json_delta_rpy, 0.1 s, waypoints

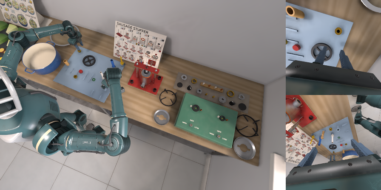R 441 -185 326, 10 41 -91, -100 2 -10, 110. L 577 333 115, 0 0 -100, 97 26 0, 42. Base. Camera 244 -561 1081, 29 20 -93, 60 -80 2

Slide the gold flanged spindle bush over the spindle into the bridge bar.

{"right": {"position": {"x": 0.6, "y": 0.5, "z": -0.7}}, "left": {"position": {"x": -4.7, "y": 36.8, "z": -28.0}, "rotation": {"roll": 0.5, "pitch": 0.0, "yaw": -0.5}}, "base": {"forward": -0.1, "left": 0.5, "turn_left": 0.0}}
